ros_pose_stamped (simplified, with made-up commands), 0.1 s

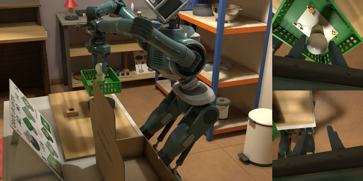R 379 -263 972, 1 0 -100, 11 -99 0, 44. L 413 4 960, 0 -1 -100, 49 -87 1, 53. Base. Camera 783 1568 1522, -31 -87 -39, -94 34 0
right_pose: {position: {x: 0.3794, y: -0.2632, z: 0.9715}, orientation: {x: 0.998, y: 0.057, z: 0.005, w: 0.001}}
right_gripper: {position: 0.0436}
left_pose: {position: {x: 0.4131, y: 0.0036, z: 0.9602}, orientation: {x: 0.967, y: 0.254, z: 0.001, w: 0.004}}
left_gripper: {position: 0.0534}
base: {forward: 0.0000, left: 0.0000, turn_left: 0.000}

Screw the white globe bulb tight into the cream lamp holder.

right_pose: {position: {x: 0.3792, y: -0.2632, z: 0.9718}, orientation: {x: 0.998, y: 0.057, z: 0.005, w: 0.001}}
left_pose: {position: {x: 0.4130, y: 0.0036, z: 0.9600}, orientation: {x: 0.906, y: 0.423, z: -0.002, w: 0.003}}
base: {forward: -0.0001, left: 0.0000, turn_left: 0.000}
